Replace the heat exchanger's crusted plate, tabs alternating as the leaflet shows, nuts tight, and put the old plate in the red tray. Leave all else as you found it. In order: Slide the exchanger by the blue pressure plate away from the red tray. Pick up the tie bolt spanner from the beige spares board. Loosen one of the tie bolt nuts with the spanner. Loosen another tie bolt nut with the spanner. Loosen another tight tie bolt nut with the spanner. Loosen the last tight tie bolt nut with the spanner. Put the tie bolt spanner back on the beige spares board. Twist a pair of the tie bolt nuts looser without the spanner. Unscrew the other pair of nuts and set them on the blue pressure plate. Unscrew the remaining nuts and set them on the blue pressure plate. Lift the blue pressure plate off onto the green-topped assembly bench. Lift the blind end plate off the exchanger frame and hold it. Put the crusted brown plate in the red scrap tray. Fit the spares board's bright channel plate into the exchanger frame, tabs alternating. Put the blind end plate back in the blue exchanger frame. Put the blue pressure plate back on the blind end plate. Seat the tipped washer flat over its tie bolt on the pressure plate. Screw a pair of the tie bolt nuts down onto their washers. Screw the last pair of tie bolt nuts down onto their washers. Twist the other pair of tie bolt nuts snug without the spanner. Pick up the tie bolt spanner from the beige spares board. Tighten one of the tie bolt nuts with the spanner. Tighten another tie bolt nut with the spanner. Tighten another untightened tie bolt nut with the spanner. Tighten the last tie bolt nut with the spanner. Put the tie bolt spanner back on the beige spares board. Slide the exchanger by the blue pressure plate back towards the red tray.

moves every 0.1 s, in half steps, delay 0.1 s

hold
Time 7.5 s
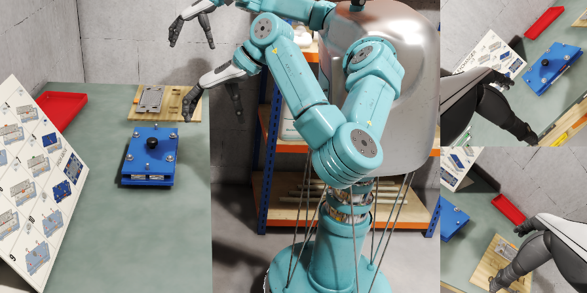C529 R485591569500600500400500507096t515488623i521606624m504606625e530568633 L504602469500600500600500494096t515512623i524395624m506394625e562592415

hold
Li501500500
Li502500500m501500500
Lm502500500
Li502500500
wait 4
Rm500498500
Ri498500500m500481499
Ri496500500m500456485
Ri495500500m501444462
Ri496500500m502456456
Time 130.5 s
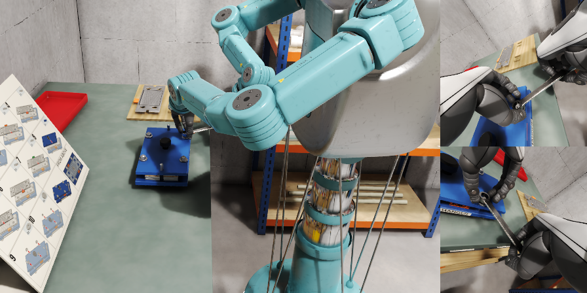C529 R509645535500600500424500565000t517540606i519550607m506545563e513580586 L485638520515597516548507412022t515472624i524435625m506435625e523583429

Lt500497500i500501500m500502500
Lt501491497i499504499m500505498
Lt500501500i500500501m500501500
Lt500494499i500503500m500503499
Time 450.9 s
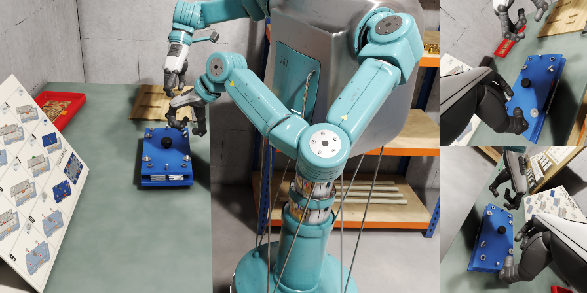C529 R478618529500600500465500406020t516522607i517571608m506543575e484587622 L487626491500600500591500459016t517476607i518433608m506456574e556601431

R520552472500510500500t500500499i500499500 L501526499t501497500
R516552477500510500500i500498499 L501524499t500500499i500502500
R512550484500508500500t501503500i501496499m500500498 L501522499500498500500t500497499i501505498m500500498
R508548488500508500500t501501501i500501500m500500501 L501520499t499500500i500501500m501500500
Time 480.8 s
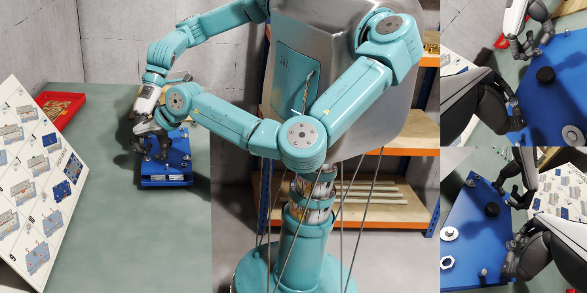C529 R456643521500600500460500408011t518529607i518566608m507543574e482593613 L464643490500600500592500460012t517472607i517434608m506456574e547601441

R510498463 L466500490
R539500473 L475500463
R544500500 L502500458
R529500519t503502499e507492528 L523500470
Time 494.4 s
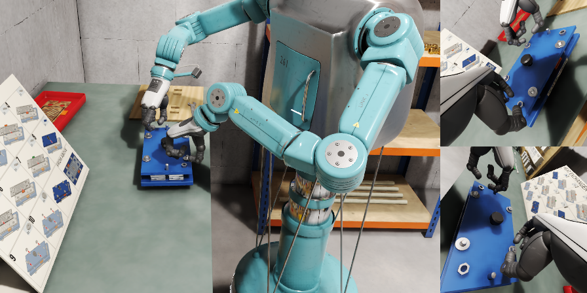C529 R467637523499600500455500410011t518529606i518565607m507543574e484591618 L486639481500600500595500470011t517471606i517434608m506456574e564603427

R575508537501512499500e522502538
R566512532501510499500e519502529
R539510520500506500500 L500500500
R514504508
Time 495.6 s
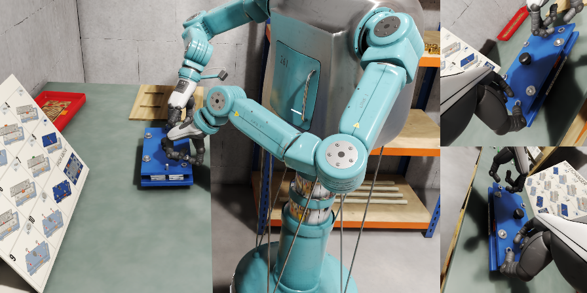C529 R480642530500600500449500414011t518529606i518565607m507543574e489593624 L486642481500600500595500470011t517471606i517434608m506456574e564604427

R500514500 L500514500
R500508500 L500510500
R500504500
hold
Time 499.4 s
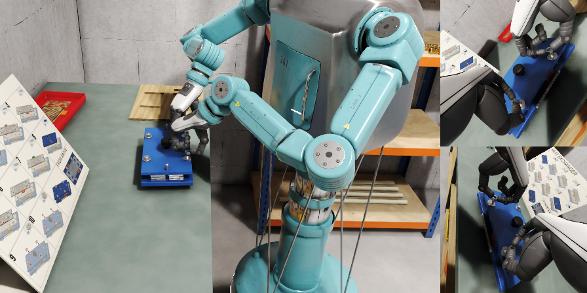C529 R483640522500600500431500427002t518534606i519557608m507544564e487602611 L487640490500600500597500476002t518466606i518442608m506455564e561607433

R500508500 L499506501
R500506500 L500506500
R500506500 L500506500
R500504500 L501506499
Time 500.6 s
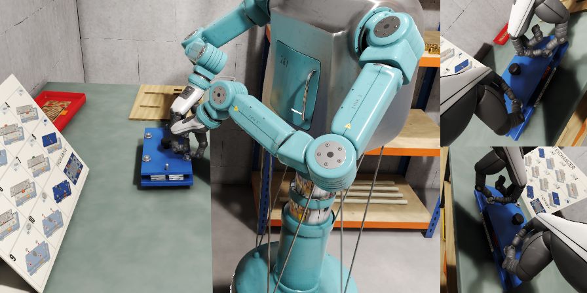C529 R483642522500600500419500442002t518534606i518558608m507544564e489606607 L487642490500600500591500458002t518466606i518442608m506455564e561605430

R501504501500572500500 L499502501500570500500
R503502500500554500500 L499502501500554500500
R503502500500534500500 L499502501500534500500
R501502499500524500500 L499502501500524500500
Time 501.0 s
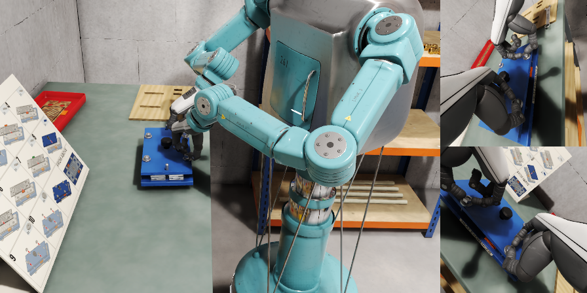C529 R484642522500600500403500477002t518534606i518558608m507544564e492613597 L487642491500600500569500427002t518466606i518442608m506455564e558600428

R501502499500522500500 L499502501500522500500
R503502497500522500500e501504476 L500502503500522500500
R507500490499518499500e455456472 L500502503500522500500
R504502496500524500500e410398465 L500502503500526500500t499498499i501505498
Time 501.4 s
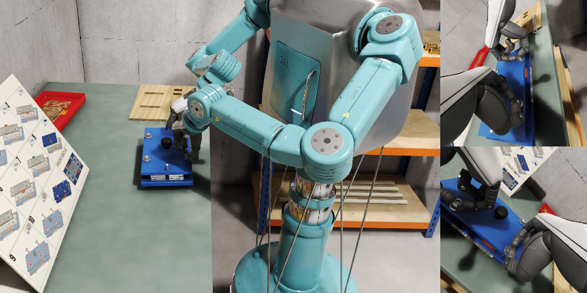C529 R484642521500600499400500491001t518535605i518559609m507544564e490611592 L487642491500600500557500418002t518466606i518442608m506455564e556598428

R501504501501542499500e400364439 L500502503500542500500
R499504507501556499500t500501500i501494497e425370422 L500502503500554500500
R499500507503544500500e461418442 L500502503500542500500
hold
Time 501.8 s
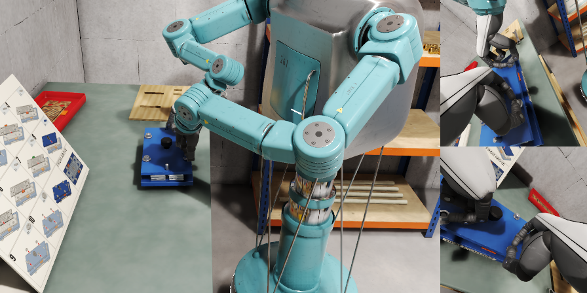C529 R484642521500600500402500521002t519534606i518558608m507544564e475588580 L487642491500600500530500405002t518466606i519442608m506455564e552596430

R502500504 L499502501500504500500
hold
hold
Ri501497499 Lt499499499i500502499
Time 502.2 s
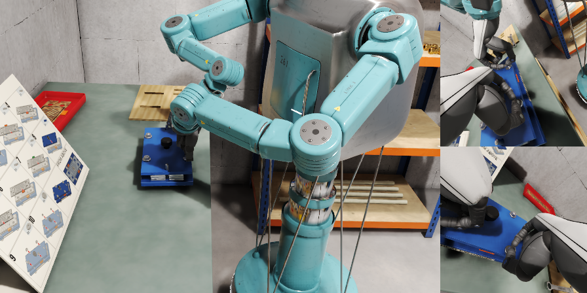C529 R484642522500600500403500523002t519534606i518558608m507544564e474587579 L487642491500600500528500404002t518466606i519443608m506455564e551596430

Rt500501500i500499500 Lt500499500i500501500
Rt500499500i500501500 Lt500501500i500499500
Rt500498500i499502500 Lt500502500i500498500
Rt500496501i499503500 Lt500503500i500497500
Ri499503500 Lt500504500i500497500
Rt499495501i499506500m500499503 Lt499506500i499494500m500501503
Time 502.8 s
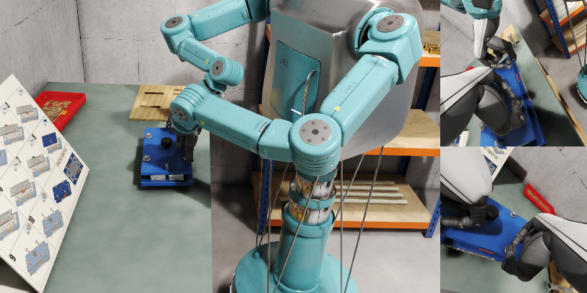C529 R484642522500600500403500523007t519531607i518561609m507544564e475587579 L487642491500600500528500404007t518469606i518440608m506455564e551596431

Rt499497499m500500506 Lt499504500m500501506
Rt499498499i500503499m500499507 Lt499501501i499496500m500500506
Rm500500506 Lm500500506
R500498500500482500500m500500504e489474506 L501498499500488500500t500499500m500500504
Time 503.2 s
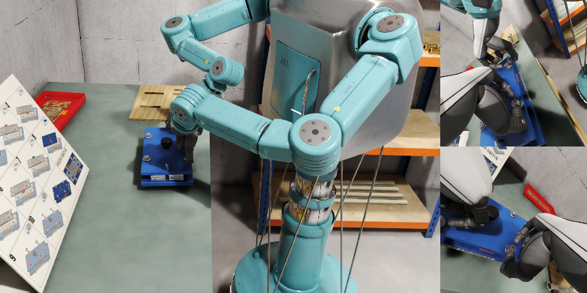C529 R484642522500600500403500523011t518528606i518565608m507543571e475587579 L487642491500600500528500404012t517473607i517435608m507456571e551596431

R497494500500446500500e477442530 L501494499500466500500m500500503
R497492500500416500500m500500502 L503492497500448500500
R499494501499404499500 L501494499500440500500
R499496501499404499500 L500496500500438500500
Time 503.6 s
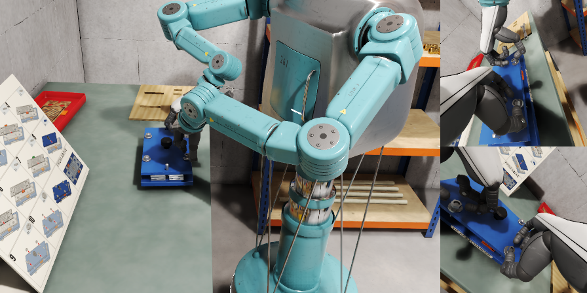C529 R484641522500600500404500473011t518528606i518565608m507543574e471576590 L487641491500600500557500418012t517472606i517434608m507456574e556597427

R497498497500404500500 L500500500500438500500
R498500496500402500500e505452579 L501500499500440500500m500500501
R499502499499402499500 L501504499500440500500
R499500499499420499500 L500502500501450501500
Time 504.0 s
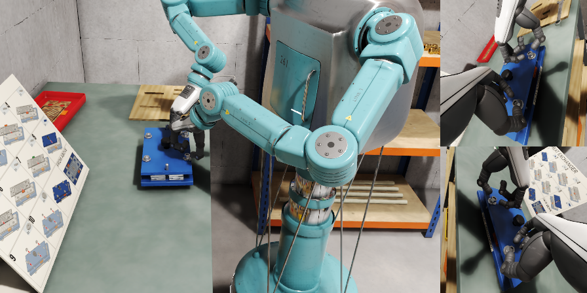C529 R484641522500600501443500418011t518528606i518565608m507543574e471567606 L487641490500600500586500449012t517472606i517434608m507456574e560602428

R496500499499456499500 L500502500501472501500
R497500497 L500500500500490500500
hold
R500500500
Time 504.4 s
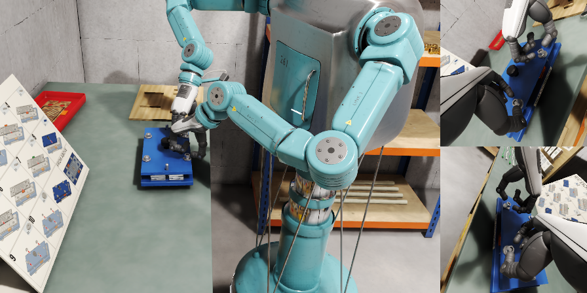C529 R483641521500600500460500408011t518528606i518565608m507543574e472564608 L487641491500600500592500461012t517472606i517434608m507456574e560604430

R501500501 L500500497
R516504504 L504504484
R527508509 L508508474
R505508515e503500511 L517508497
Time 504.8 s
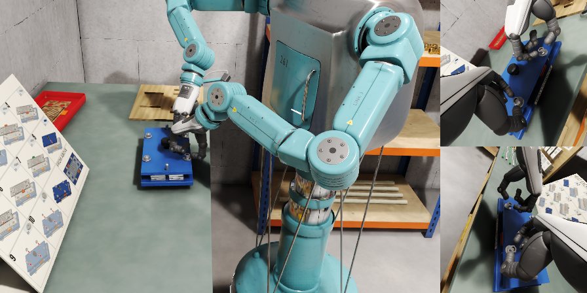C529 R486642522500600500460500408011t518528606i518565608m507543574e472566609 L488642488500600500592500460012t517472606i517434608m507456574e562603428

R469504518 L519504529
R456500500 L500502544
R468500476 L476502532
R505500463 L464500494
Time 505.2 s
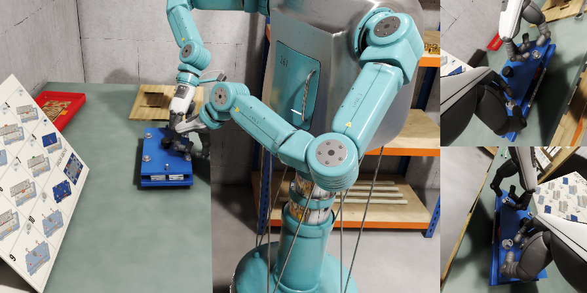C529 R480642522500600500460500408011t518528606i518566608m507543574e472563608 L488642494500600500592500460012t517472606i517434608m507456574e559605431

R534500469 L472500463
R547500497 L499500458
R533500523 L524500468t497498500
R495500537 L535502503
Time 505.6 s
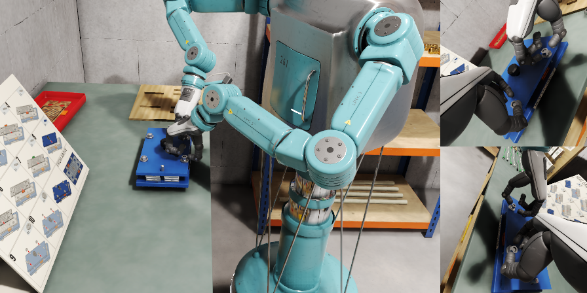C529 R487642521500600500460500408012t517528606i518567608m507543574e472566607 L487642487500600500592500460012t517472606i517434608m507456574e562604428

R464500532e510482534 L529500536t500499500
R458504507e500480506 L503502544
R471502475i500496499 L473498529
R504500460i500499500 L463500493
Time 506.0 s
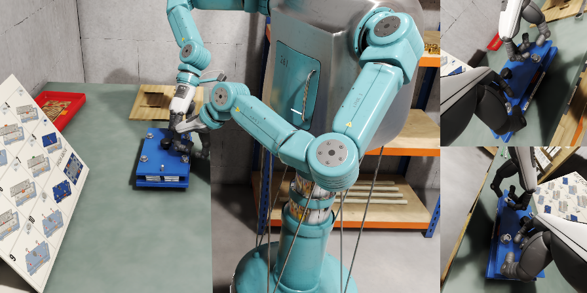C529 R480642522500600500460500408011t518528606i518566608m507543574e472563608 L487642494500600500592500460011t517471606i517434608m507456574e560605432

R534500469 L472500463
R542500502 L500500459e516486471
R529500530 L527500474
R494500538 L536500506t499500500
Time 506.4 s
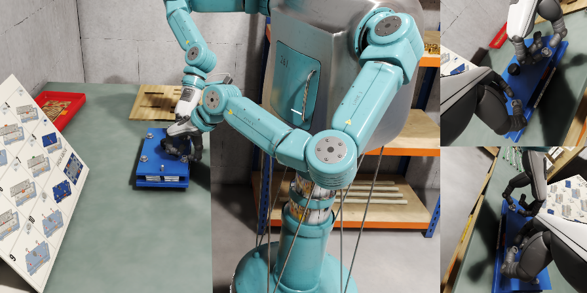C529 R487642521500600500460500408012t518528606i517567608m507543574e472566607 L487642487500600500592500460011t518472607i517434608m507456574e562603428

R464502529 L529500536
R456504506 L506502544
R472502477i501495498e491488475 L474500531
R503498462i500499499 L462500494
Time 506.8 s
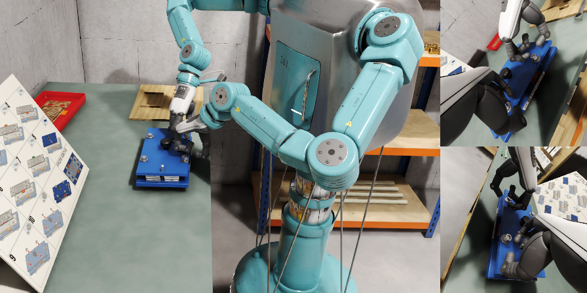C529 R481642522500600500460500408011t518528606i518565608m507543574e472564608 L488642494500600500592500460011t517472607i517434608m507456574e559605431

R533500471 L470500461
R542500502 L502498458
R528500529i500501501 L527500474
R494500538 L536502506
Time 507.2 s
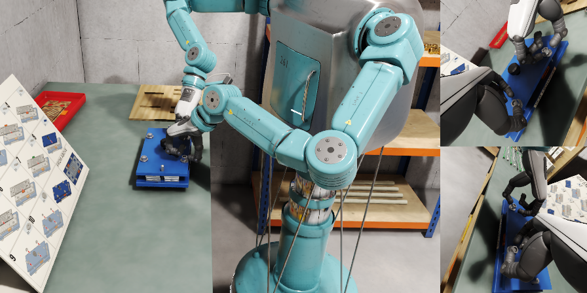C529 R487642521500600500460500408012t518528606i517567608m507543574e472566607 L487642487500600500592500460012t518472607i517434608m507456574e562603428

R466502531 L527500536
R456504506i500495498 L503502544
R471502475i500495498e491488475 L474500531
R503500462i500499499e487498458 L464500494
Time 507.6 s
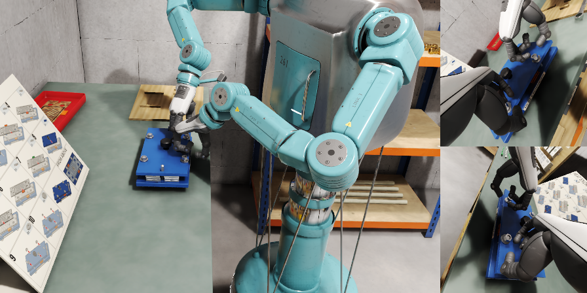C529 R481642522500600500460500408011t518528606i517566607m507543574e472564608 L488643494500600500592500460012t517472607i517434608m507456574e559605431

R533500471 L472500463
R542500502 L502500458
R528500529 L527500474
R494502538 L536500506
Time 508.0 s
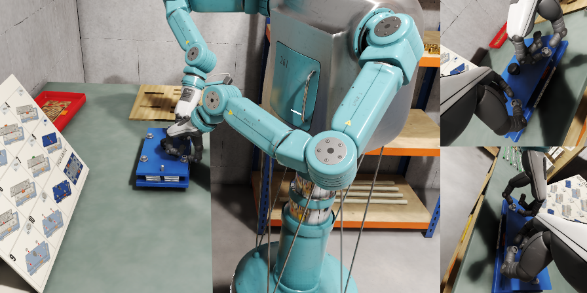C529 R487642521500600500460500408012t518528606i517567608m507543574e471566607 L487643487500600500592500460012t517472607i517434608m507456574e562604428

R466502531i500499500 L527500536
R458504507i500495499 L503502544
R471500475i501495499 L474500531
R503498459i500499500e487498458 L464500494
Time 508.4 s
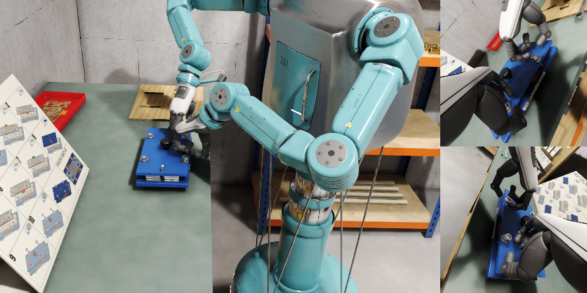C529 R481643522500600500460500408011t518528606i517566608m507543574e472564609 L488643494500600500592500460012t517472607i517434608m507456574e560606432

R534500469e490508464 L472500463
R542500502e500512492 L502500458
R529500530 L527500474
R494502538 L536500506
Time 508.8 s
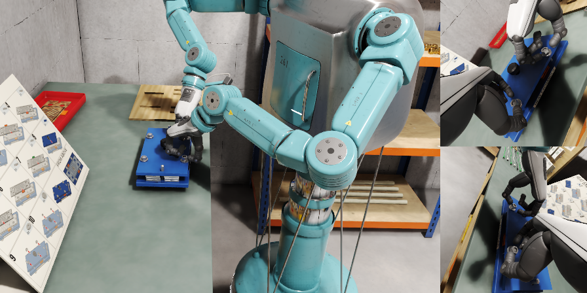C529 R487642521500600500460500408012t518528606i517567608m507543574e471565606 L487643487500600500592500460012t517472607i517434608m507456574e562604428

R464502529 L528500535
R455504507i501494498 L503502544
R471500475 L474500531e468496522
R503500462i500499500 L464500494e476486505
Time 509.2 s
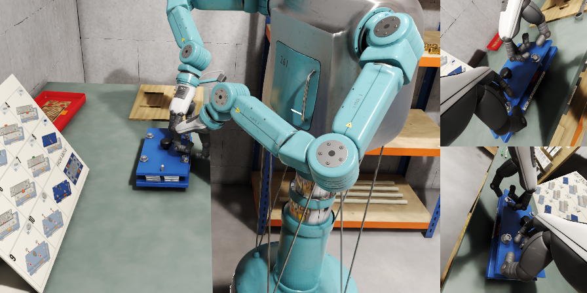C529 R480643522500600500460500408011t518528606i518565607m507543574e472564608 L488643494500600500592500460012t517472607i517434608m507456574e560605432

R534500469 L470500461
R542500502 L500500459
R528498529 L527498474
R494500538e510490539 L536500506
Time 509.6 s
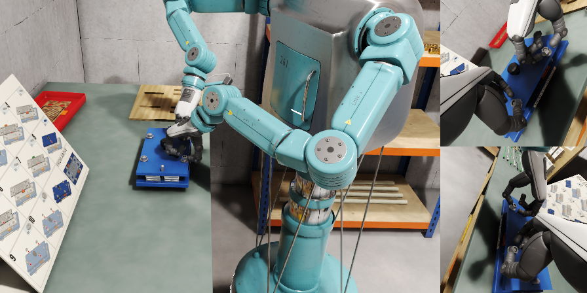C529 R487642521500600500460500408012t518528606i517567608m507543574e472566607 L487643487500600500592500460012t518472607i517434608m507456574e562603428

R466502531e508480532 L528500535
R456504506 L504502545
R471500475i501495498 L474498531
R503500462i500499499 L462500494
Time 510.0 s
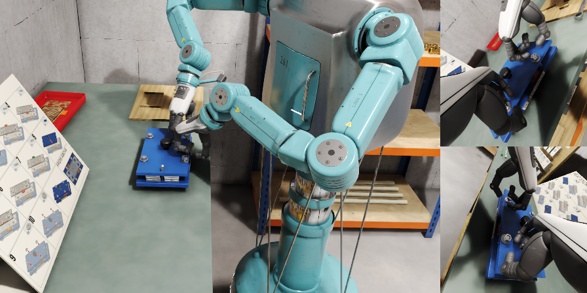C529 R480643522500600500460500408011t518528606i517565608m507543574e472563608 L488643494500600500592500460012t517472607i517434608m507456574e559605431

R532500469 L471500464
R528500496i500501500 L498500473
R503500520 L520498497
R492500523 L520500508
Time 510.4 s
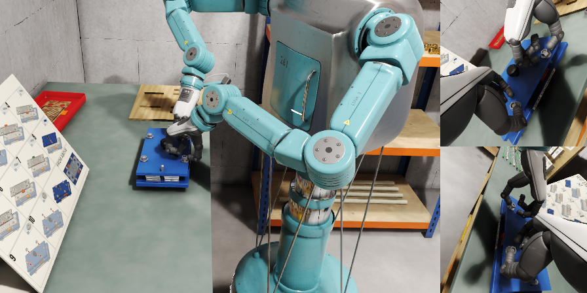C529 R484643520500600500460500408011t518528606i518566607m507543574e471565606 L486643490500600500592500460012t518472607i517434608m507456574e560604430

hold
R499500501
hold
hold
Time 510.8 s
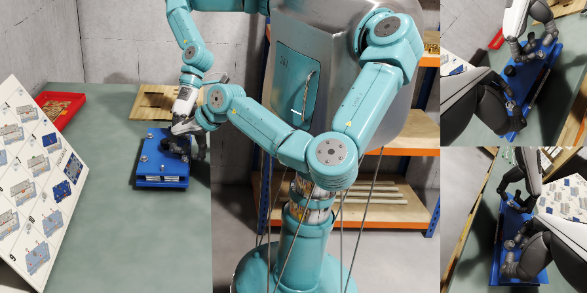C529 R484643521500600500460500408011t518528606i518566607m507543574e472565608 L487643490500600500592500460012t517472607i517434608m507456574e561604429

R503500491500510500500 L494498492500510500500
R509500484500518500500 L489496479500518500500
R524500489 L492498468500514500500
R527498501e500506489 L503500470
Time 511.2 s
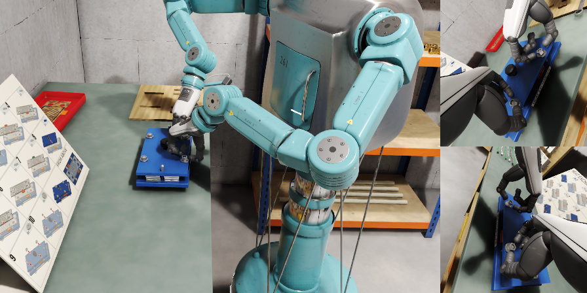C529 R486643519500600500453500412011t518528606i518566607m507543574e471567605 L486642487500600500588500453012t517472607i517434608m507456574e561602427

R502500516e503494511 L516500501
R470500521e506486525 L521500530
R460502501500502500500e500488508 L503502541
R472500477i500498500 L480500530
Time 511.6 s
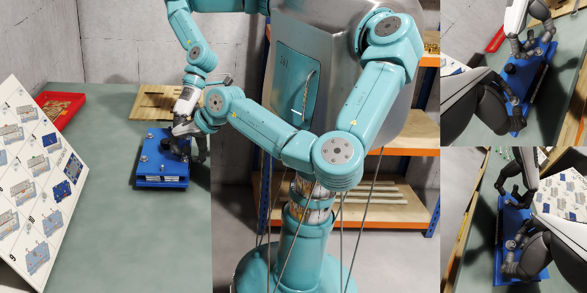C529 R482643522500600500452500412012t518528606i518566607m507543574e472565607 L488643490500600500588500453012t517472607i517434608m507456574e561603428

R507498463i500499500 L464498494
R534500469 L471500464
R542498496 L499500458
R528500520t501501500 L522502468
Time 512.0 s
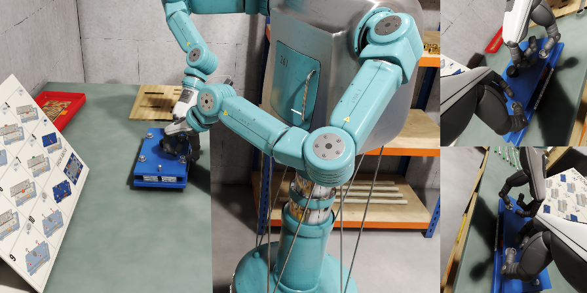C529 R487642517500600500452500412011t517528606i518565608m507543574e470567601 L483642486500600500588500453012t518472607i517434608m507456574e560601428

R494500536 L534502507
R466500531 L528500537
R453502506 L507502545i501504498
R470502480e494488480 L480502528i501506498
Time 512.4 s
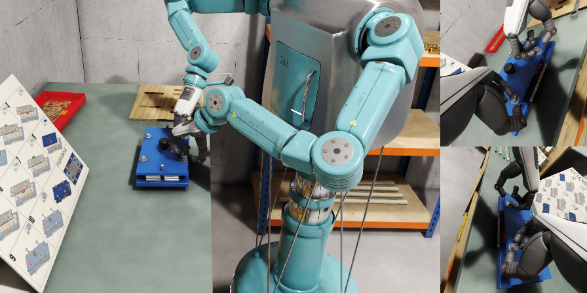C529 R483643521500600500452500412011t518528607i518566608m507543574e472566607 L488642490500600500588500453012t517472607i517433608m507456574e561603428

R506500464e490498458 L466500493
R534500469 L472500465i500501500
R541498492 L497500459i500499500
R526500522 L523500472
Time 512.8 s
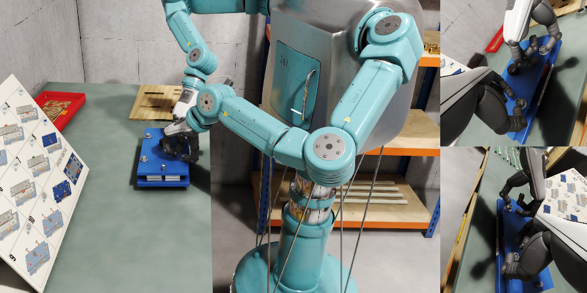C529 R487643517500600500452500412012t517528607i518565608m507543574e470567601 L483643486500600500588500453011t517472607i518435607m507456574e560602428

R494500538 L536500509
R466500531 L530500539
R460500501 L503500541
R474500475 L480502530i501504499
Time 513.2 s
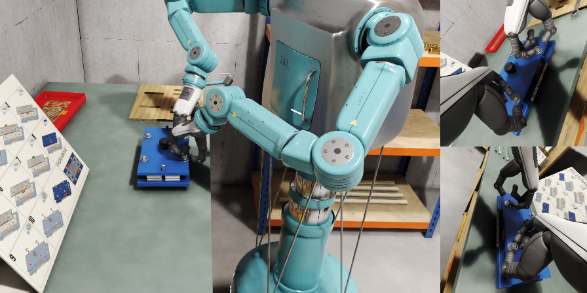C529 R482643522500600500452500412011t517528607i518566608m507543574e472566607 L488643490500600500588500453012t517472607i517433608m507456574e561603428

R507498463e489498459 L466500493i500502500
R533500471 L471500464
R539500493 L497500456
R528500520 L523502472e525490474
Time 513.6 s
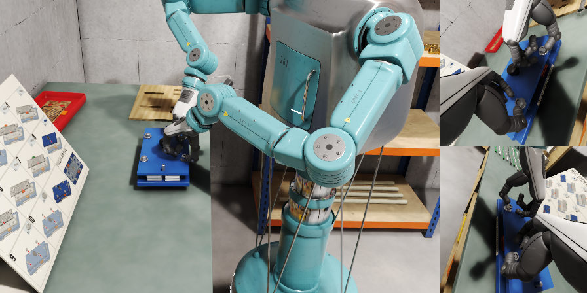C529 R487643517500600500452500412012t517528607i518565608m507543574e470567601 L483643485500600500588500453012t517472607i517435608m507456574e560602428

R495500537 L536500509e518500487
R467500532 L528498537
R459500503 L503502541
R472500477 L481504529
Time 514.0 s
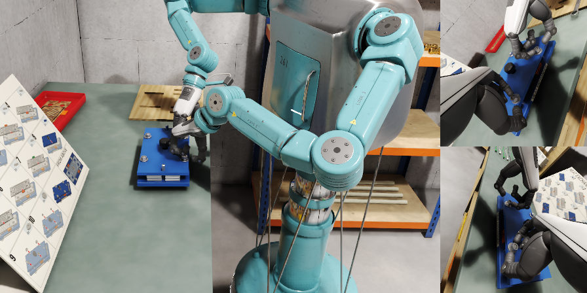C529 R482643522500600500452500412011t517528607i518566608m507543574e472566607 L488643490500600500588500453012t517472607i517433608m507456574e561603428

R507498463 L466500493
R534500469e492508459 L471500464
R541500492 L497500459
R528500520t501502499 L523500472
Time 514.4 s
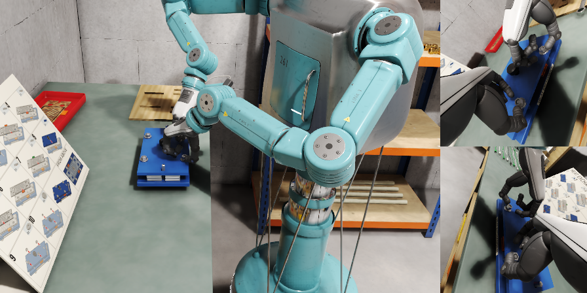C529 R487642516500600500452500412012t517528607i518565608m507543574e470567601 L483643485500600500588500453012t517472607i517435608m507456574e560601428

R494500538 L536500509
R466500534 L528498537
R459502503 L503500541
R474502475 L481502532
